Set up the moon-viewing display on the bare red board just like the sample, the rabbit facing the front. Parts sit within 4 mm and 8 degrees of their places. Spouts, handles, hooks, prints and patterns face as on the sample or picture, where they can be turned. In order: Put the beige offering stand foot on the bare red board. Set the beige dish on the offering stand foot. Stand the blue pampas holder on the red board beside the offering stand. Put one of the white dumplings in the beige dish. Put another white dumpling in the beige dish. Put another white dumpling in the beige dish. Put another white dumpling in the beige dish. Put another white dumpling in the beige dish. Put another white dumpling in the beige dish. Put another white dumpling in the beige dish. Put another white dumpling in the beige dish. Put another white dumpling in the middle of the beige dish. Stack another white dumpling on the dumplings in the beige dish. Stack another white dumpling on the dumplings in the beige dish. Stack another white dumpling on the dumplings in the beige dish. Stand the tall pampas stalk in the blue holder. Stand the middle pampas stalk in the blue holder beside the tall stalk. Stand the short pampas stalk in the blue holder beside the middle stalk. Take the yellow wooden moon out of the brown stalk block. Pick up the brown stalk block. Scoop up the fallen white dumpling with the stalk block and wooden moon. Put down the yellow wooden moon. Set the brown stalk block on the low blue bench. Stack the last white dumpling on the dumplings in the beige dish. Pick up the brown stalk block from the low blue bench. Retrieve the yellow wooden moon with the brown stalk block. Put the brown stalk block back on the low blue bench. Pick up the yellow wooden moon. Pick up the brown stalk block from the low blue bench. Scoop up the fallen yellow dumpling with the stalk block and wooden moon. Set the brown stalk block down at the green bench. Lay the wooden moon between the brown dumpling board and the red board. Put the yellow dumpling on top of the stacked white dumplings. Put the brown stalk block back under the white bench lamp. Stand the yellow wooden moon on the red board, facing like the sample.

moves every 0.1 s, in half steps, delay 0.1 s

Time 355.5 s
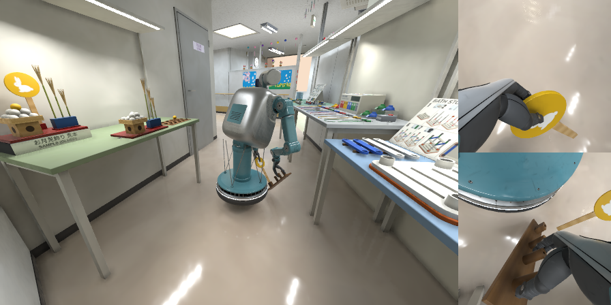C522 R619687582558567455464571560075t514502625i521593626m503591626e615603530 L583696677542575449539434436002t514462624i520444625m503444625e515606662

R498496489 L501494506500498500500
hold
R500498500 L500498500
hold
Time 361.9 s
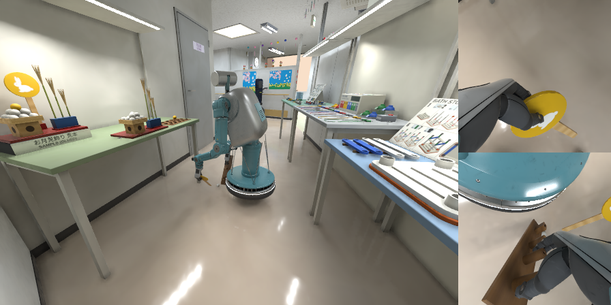C522 R495690666505567574471572437075t514502625i521593626m503591626e539603691 L433694583518575563530434569003t514462624i519444625m505444625e486606535

R487532495 Li503519491
R484520499
R479508504
R480500508
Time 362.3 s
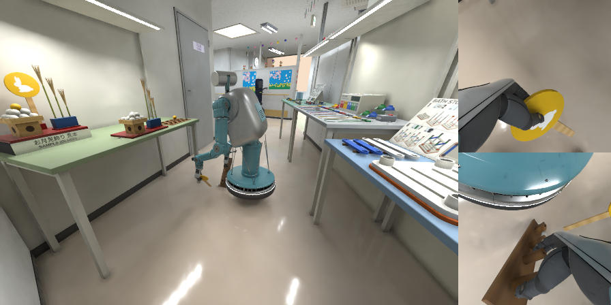C522 R492697665504567574470572437075t514502625i521593626m503591626e535605687 L433694583518575563530434569002t515462624i517444624m505445624e486606535

R480498506
R480498506t502528499i497487501
R480498506
R482500507
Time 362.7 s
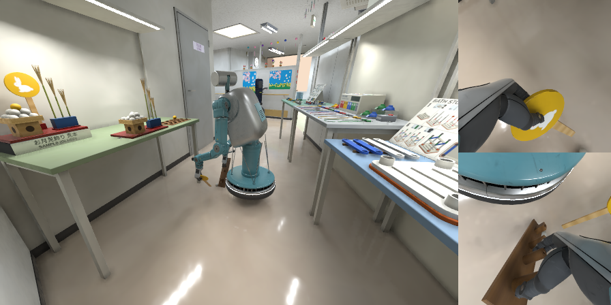C522 R488697667504567574470572437075t515502625i521593626m503591626e533605687 L433694583518575563530434569002t515462624i517444624m505445624e486606535

R482500507
R482498507
R480498506 Lt503470486i503520491m499510495
R482498507
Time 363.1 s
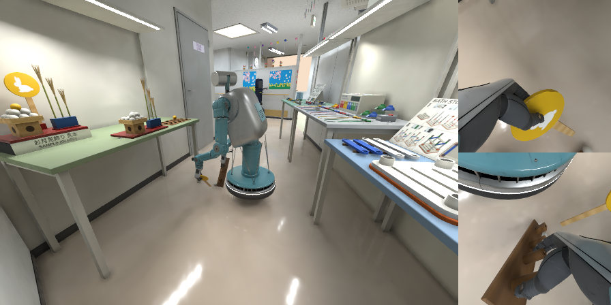C522 R484697668504567574470572437075t516502625i520593626m503591626e530605687 L433694583518575563530434569002t515462624i517444624m505445624e486606535

R482498507
R480498508 Li501519491m501509496
R480500508t499528499m502484499
R482500507 Lt502470486i499518492
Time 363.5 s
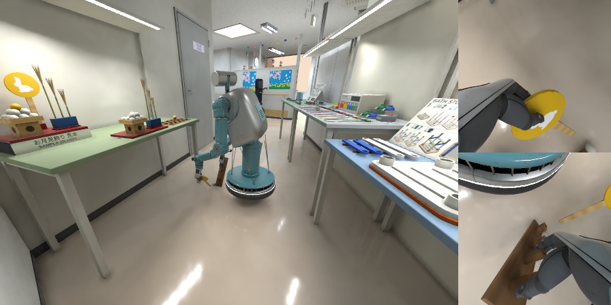C522 R480697670504567574470572437075t516502625i520593626m503591626e527605687 L433694583518575563530434569002t515462624i521444625m503445625e486606535

R483498505 Li496514494
R480498506
R480498506 Li500519492
R482498507
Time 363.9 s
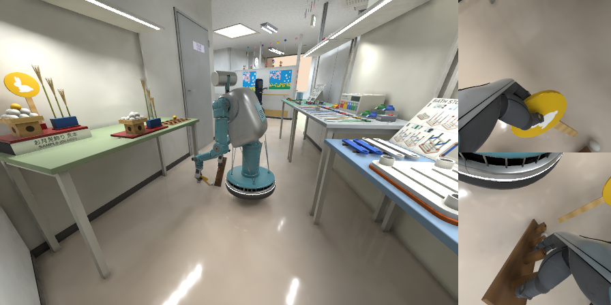C522 R476697672504567574470572437075t515502625i520593626m503591627e525605687 L433694583518575563530434569003t514461624i520443625m503444625e486606535

R482498507
R480500506 Li504522490
R482500507
R487498504
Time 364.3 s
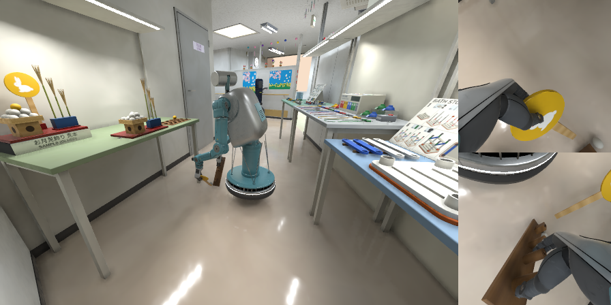C522 R472697673504567574470572437075t515502625i520593626m503591627e522605687 L433694583518575563530434569002t514461624i517443625m503444625e486606535

R491498502
R493498503 Lt502471486i502520490m501510495
R495498503
hold
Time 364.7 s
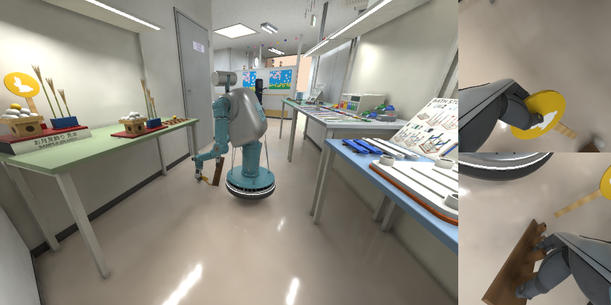C522 R470697674504567574470572437075t515502625i520593626m503591627e520605687 L433694583518575563530434569002t514462624i518444625m503444625e486606535

hold
hold
R494500501
R487500504 Li501519492
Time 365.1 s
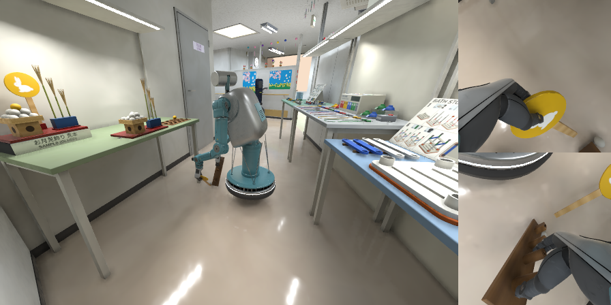C522 R470697674504567574470572437075t515502625i520593626m503591627e520605687 L433694583518575563530434569002t513462624i519444625m503444625e486606535

R482498507
R482498507
R480498506
R480498506
